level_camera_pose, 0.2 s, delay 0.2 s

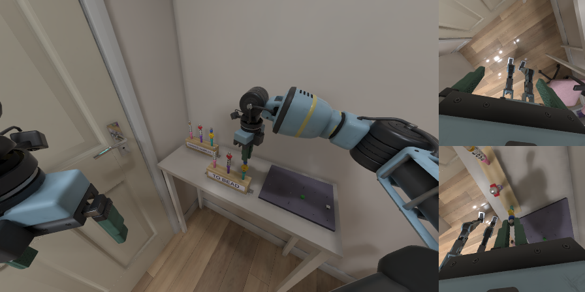R 100 355 413, 0 100 0, 69 0 72, 11. L -211 242 86, 0 100 0, 97 0 26, 110. Base. Camera 1339, 0 60 80, 100 0 0
R525589353500600500569500572011 L447561271500600500597500526110 B500500500

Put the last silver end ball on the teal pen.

R525590353500600500569500572009
